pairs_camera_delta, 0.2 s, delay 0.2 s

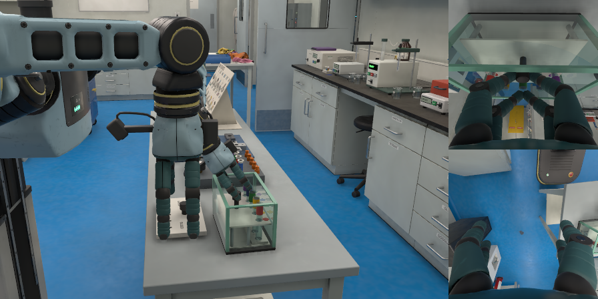R -62 78 587, 0 95 32, -6 -32 95, 112, tips 19 -66 131, 19 66 131, -19 66 131, -19 -66 131. L 42 97 1032, 55 76 34, -17 -30 94, 16, tips 18 15 131, 19 -17 131, -19 -6 130, -19 6 130. Base. Camera 540, 0 -95 -32

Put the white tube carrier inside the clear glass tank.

R: position x=+0 y=+0 z=+0 rotation rx=+0.0 ry=+0.0 rz=+0.0 | L: position x=+1 y=+1 z=+1 rotation rx=+0.0 ry=+0.0 rz=-0.1 grip=+16 thumb thumb_x=+0 thumb_y=+10 thumb_z=+0 index index_x=+0 index_y=-9 index_z=+0 middle middle_x=+0 middle_y=-15 middle_z=+0 ring ring_x=+0 ring_y=+15 ring_z=+0
